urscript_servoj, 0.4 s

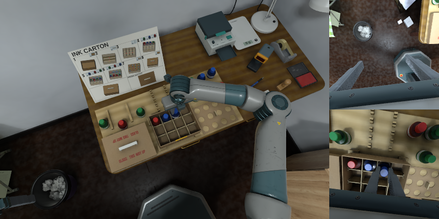R joints 81 49 -79 105 -95 95 62, 593 -285 107, 0 0 -100, -12 -99 0, 24. L joints 106 65 -81 113 106 -109 50, 498 392 300, 0 0 -100, 0 -100 0, 128. Torso joints 603. Base. Camera 358 -89 993, 28 -16 -95, -48 -88 1
servoj([1.4068, 0.8576, -1.3789, 1.8363, -1.6562, 1.6629, 1.0798]) # right
rq_move(207) # right
servoj([1.8476, 1.1423, -1.4164, 1.9694, 1.8438, -1.8945, 0.8806]) # left
rq_move(0) # left
set_torso([0.603])
set_base([0.000, 0.000, 0.0000])

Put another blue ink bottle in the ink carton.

servoj([1.3620, 0.8576, -1.3935, 1.8323, -1.6969, 1.6231, 1.0746]) # right
rq_move(179) # right
set_base([0.000, 0.000, -0.0002])
